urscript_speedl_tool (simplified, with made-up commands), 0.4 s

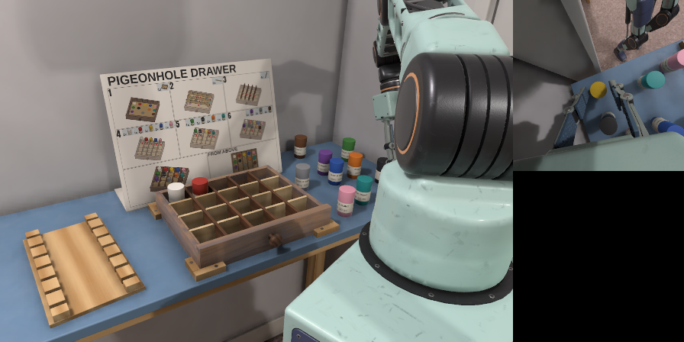R 369 414 879, 17 90 -41, -92 -1 -40, 50. Camera 489, 1 44 90, 100 -2 0

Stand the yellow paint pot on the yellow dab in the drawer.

speedl(in_tool([-0.003, 0.000, 0.006, 0.00, 0.00, 0.00]), a=5)
rq_move(179)
